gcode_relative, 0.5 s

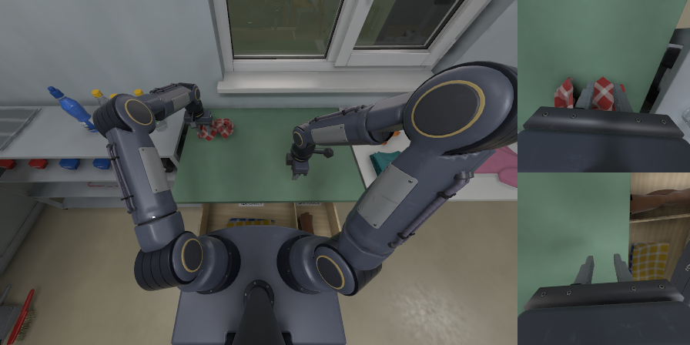R 381 -142 882, 0 0 -100, -100 0 0, 36. L 633 268 840, 5 0 -100, -3 100 0, 34. Base. Head 0 60. Camera 40 0 1481, 50 0 -87, 0 -100 0

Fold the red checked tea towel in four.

T2 G91 G1 X28.1 Y1.1 Z-27.3 A-0.1 B0.1 C5.3 S33.7
